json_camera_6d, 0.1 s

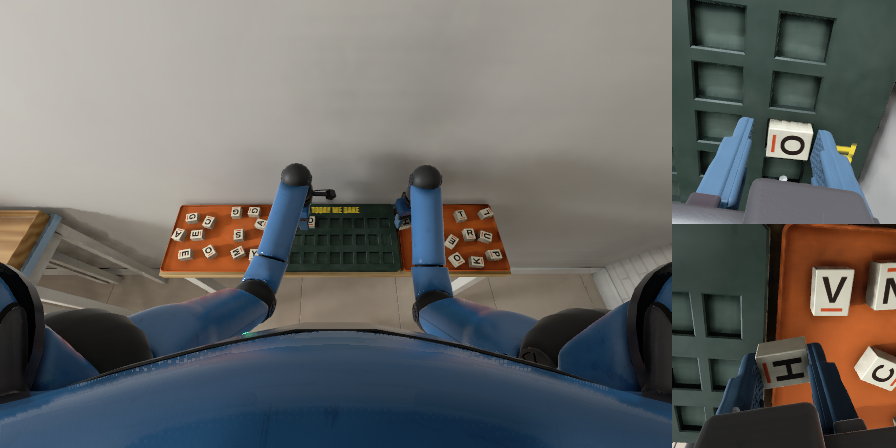R 226 -7 858, 0 47 88, 97 -23 12, 37. L -102 -15 874, 0 47 88, 5 -88 47, 48. Base. Head 0 62. Camera 821, 0 -47 -88
{"right": {"position": [0.226, -0.007, 0.858], "rotation": [-0.258, -0.854, 0.452, 0.966, -0.227, 0.122], "gripper": 0.037}, "left": {"position": [-0.102, -0.015, 0.874], "rotation": [-0.998, -0.049, 0.025, 0.055, -0.883, 0.466], "gripper": 0.048}, "base": [0.000, 0.000, 0.000], "head": [-0.001, 1.082]}

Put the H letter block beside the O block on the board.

{"right": {"position": [0.171, -0.011, 0.857], "rotation": [-0.443, -0.793, 0.419, 0.897, -0.390, 0.210], "gripper": 0.001}, "left": {"position": [-0.136, -0.002, 0.866], "rotation": [-0.980, -0.176, 0.093, 0.199, -0.866, 0.458], "gripper": 0.048}, "base": [0.000, 0.000, 0.000], "head": [-0.001, 1.082]}
